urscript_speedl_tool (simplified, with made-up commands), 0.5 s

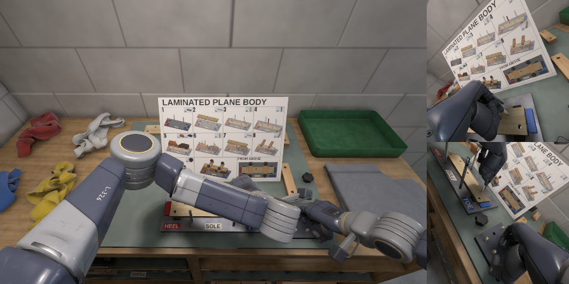R 280 608 231, 0 100 -1, -45 1 89, 12, tips 18 28 106, 17 66 107, 7 44 74, -10 40 66, -21 39 60. L 89 563 304, -2 99 16, 37 16 -91, 0, tips 21 -44 81, 17 -48 125, 6 -43 74, -10 -41 66, -22 -39 60. Base. Head 0 46. Camera 646, 0 72 69, 100 0 0

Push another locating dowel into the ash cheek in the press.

right: speedl(in_tool([0.002, 0.001, 0.025, -0.02, 0.00, -0.02]), a=5)
right: rq_move(243)
right: set_thumb([0.000, 0.011, -0.001])
right: set_index([0.001, -0.012, 0.000])
right: set_middle([0.000, 0.000, 0.000])
right: set_ring([0.000, 0.000, 0.000])
right: set_little([0.000, 0.000, 0.000])
left: speedl(in_tool([-0.003, 0.003, 0.026, 0.00, 0.00, 0.00]), a=5)
left: rq_move(255)
left: set_thumb([0.000, 0.000, 0.000])
left: set_index([0.000, 0.000, 0.000])
left: set_middle([0.000, 0.000, 0.000])
left: set_ring([0.000, 0.000, 0.000])
left: set_little([0.000, 0.000, 0.000])
set_base([0.000, 0.000, 0.000])
set_head([0.00, 0.00])
